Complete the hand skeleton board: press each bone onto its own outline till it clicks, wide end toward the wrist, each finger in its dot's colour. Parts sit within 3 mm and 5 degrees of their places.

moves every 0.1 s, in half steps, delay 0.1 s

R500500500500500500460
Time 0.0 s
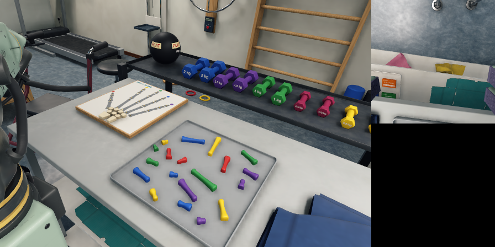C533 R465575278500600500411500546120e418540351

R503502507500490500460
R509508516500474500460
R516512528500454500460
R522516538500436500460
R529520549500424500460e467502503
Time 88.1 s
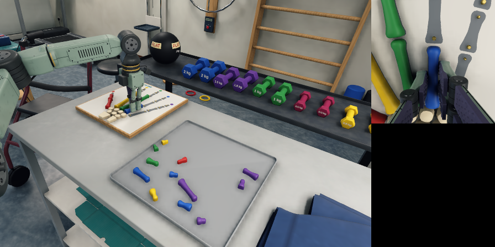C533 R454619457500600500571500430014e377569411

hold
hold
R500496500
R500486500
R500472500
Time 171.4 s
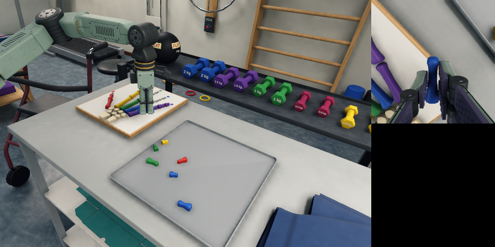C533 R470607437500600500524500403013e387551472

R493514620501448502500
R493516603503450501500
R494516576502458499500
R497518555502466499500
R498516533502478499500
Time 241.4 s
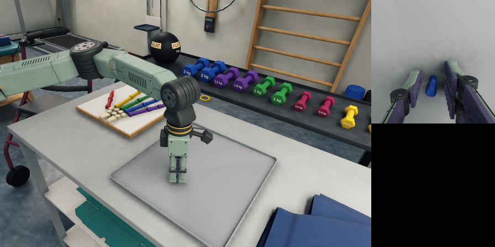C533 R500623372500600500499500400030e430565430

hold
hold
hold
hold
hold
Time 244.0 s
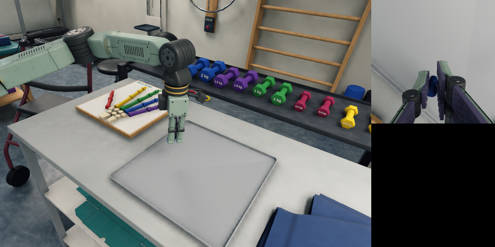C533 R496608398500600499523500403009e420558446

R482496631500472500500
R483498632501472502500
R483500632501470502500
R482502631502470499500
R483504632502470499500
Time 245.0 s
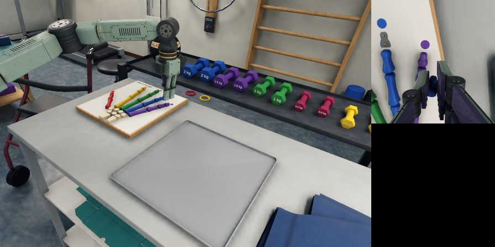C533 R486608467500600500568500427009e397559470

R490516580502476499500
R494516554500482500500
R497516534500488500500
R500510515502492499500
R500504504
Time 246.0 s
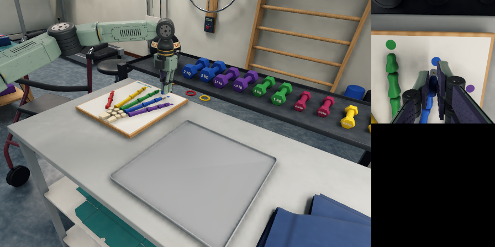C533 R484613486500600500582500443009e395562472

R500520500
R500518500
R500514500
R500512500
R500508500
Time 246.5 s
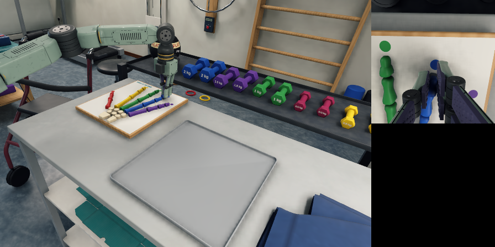C533 R484617486500600500582500443009e395564473

R500506500
R498506501
hold
hold
R500502500
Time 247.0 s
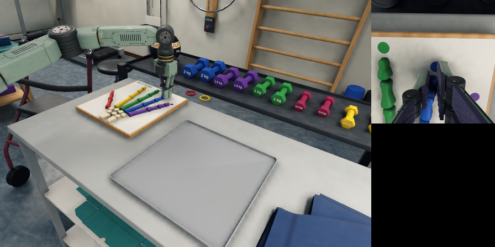C533 R484619486501600500582500443009e394564473

hold
hold
R500512500
R500520500
R500526500
R500530500
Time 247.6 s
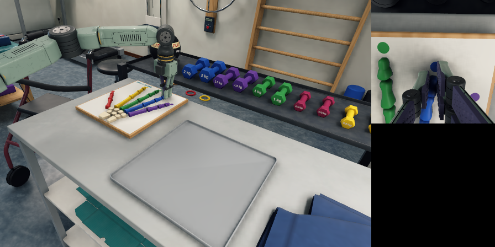C533 R484619486501600500582500443009e395565473

hold
hold
R499518498
R499508498
R499506498
hold
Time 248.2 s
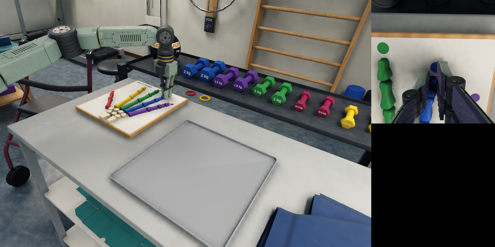C533 R484619486501600500582500443009e394564473

hold
R500500500500500500500
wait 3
R500500500500500500510
R500500500500500500506
hold
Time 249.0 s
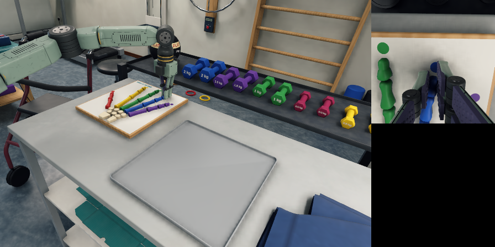C533 R484619486501600501582500442010e394564473

hold
hold
R500496500498500501500
R499486498
R500472500
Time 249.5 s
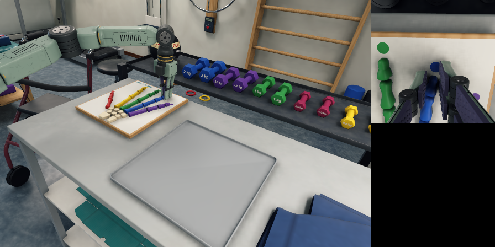C533 R484619486501600500582500442015e394564473

R499460498501500502540
R496446495500500500540
R490436487500500500540
R483426479500500500539
R476424469
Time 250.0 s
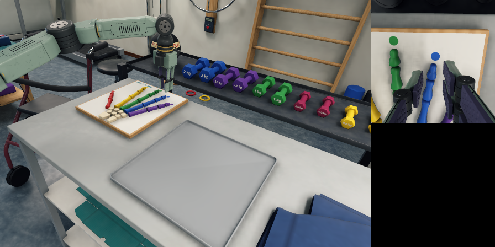C533 R483607485500600500582500442029e394559472

R471428460
R468438459
R473456466
R479470474
hold
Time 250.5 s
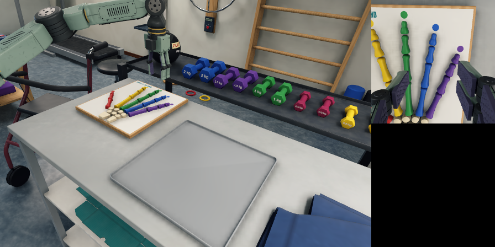C533 R476590476501600501582500442060e388549472

R496496495
hold
hold
hold
hold
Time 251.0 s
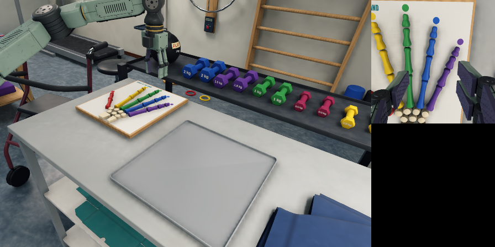C533 R475589474500600500582500442060e386548472

hold
hold
hold
hold
hold
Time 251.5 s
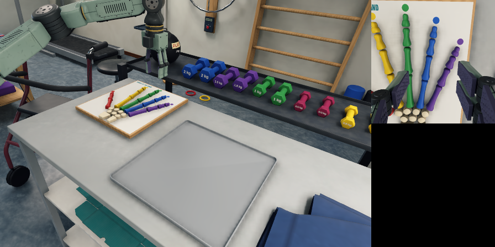C533 R475589474500600500582500442060e387548472

done
